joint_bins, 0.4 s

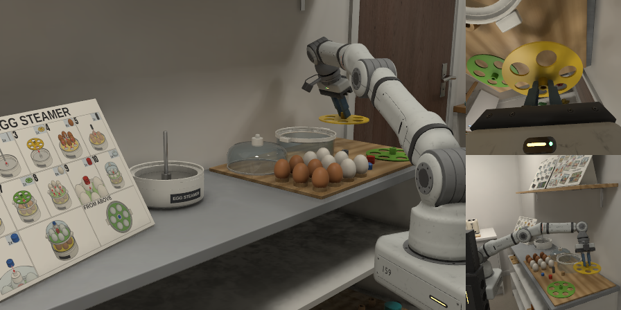R joints 101 61 28 -26 84 -103, -180 -733 121, -45 -3 -89, 7 -100 0, 18. Torso joints 432. Base. Camera 998 974 477, -41 -88 -24, -91 42 0

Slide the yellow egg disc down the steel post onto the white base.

109 77 214 125 101 153 0 128 128 128 128
